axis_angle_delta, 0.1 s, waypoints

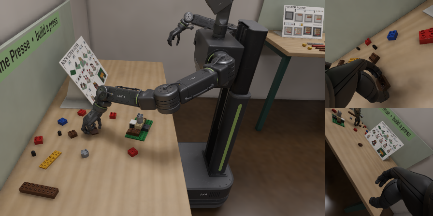R 200 -481 202, 0 0 -100, 95 32 0, 34, tips 13 16 105, 20 62 105, 6 63 105, -8 34 55, -18 32 50. L 643 256 19, -13 -6 -99, -89 -43 14, 43, tips 12 -12 104, 20 -68 106, 5 -67 105, -8 -34 55, -18 -33 50. Base. Camera 427 1118 737, -10 -82 -56, -100 6 8

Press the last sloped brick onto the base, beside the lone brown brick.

right position: 0.0 0.0 0.0; rotation: -0.41 0.66 0.63 0.3; gripper: 3.5; thumb: 0.0 0.0 0.0; index: 0.0 0.0 0.0; ring: 0.0 0.0 -0.1; little: 0.0 0.0 0.0
left position: 0.1 -0.1 0.1; rotation: 0.06 -0.06 1.00 0.8; gripper: 2.7; thumb: 0.0 -0.8 0.0; index: 0.0 1.0 0.0; middle: 0.0 0.9 0.0; ring: 0.0 0.1 -0.1; little: 0.0 0.0 0.0
base: 0.0 0.0 0.0
